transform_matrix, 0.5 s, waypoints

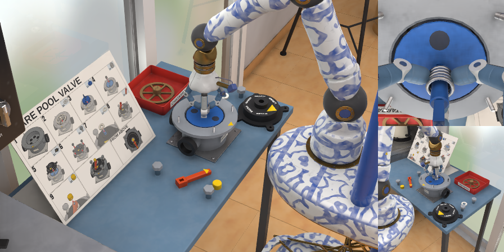R 447 57 107, 0 0 -100, 52 85 -1, 23, tips 0 -22 132, 17 10 132, -14 8 132. Base. Camera -188 1262 1195, 38 -66 -64, -87 -49 0
matrix: -0.855 0.519 -0.002 0.447 0.519 0.855 -0.005 0.057 0.000 -0.005 -1.000 0.107; gripper: 0.023; thumb: 0.000 -0.022 0.132; index: 0.017 0.010 0.132; middle: -0.014 0.008 0.132
base: 0.000 0.000 0.000

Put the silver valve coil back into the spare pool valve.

matrix: -0.857 0.515 0.000 0.447 0.515 0.857 -0.005 0.056 -0.003 -0.004 -1.000 0.097; gripper: 0.008; thumb: 0.000 -0.017 0.129; index: 0.011 0.005 0.128; middle: -0.010 0.006 0.130
